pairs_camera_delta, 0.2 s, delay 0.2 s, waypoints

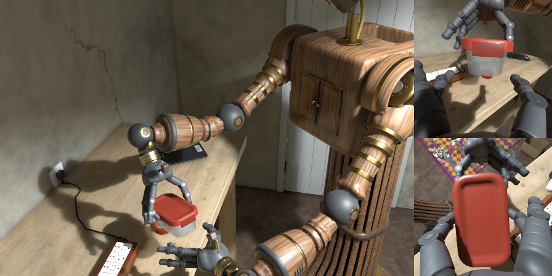R -105 206 1157, 40 92 -2, -78 33 -53, 92, tips 0 -59 145, 23 86 142, 0 51 146, -23 78 145. L -49 282 1120, -62 -34 71, 79 -33 53, 106, tips 0 63 145, 23 -102 129, 0 -61 147, -23 -102 129. Camera 936, -4 -87 -50

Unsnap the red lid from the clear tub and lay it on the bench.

R: position x=+1 y=+0 z=-1 rotation rx=-0.4 ry=+0.0 rz=-0.3 grip=-14 thumb thumb_x=+0 thumb_y=+31 thumb_z=-1 index index_x=+0 index_y=-1 index_z=+0 middle middle_x=+0 middle_y=-44 middle_z=-8 ring ring_x=+0 ring_y=+1 ring_z=+0 | L: position x=-30 y=-20 z=+34 rotation rx=+1.7 ry=-0.3 rz=+0.1 grip=-13 thumb thumb_x=+0 thumb_y=-3 thumb_z=+0 index index_x=+0 index_y=+0 index_z=+0 middle middle_x=+0 middle_y=+8 middle_z=+0 ring ring_x=+0 ring_y=-1 ring_z=+0
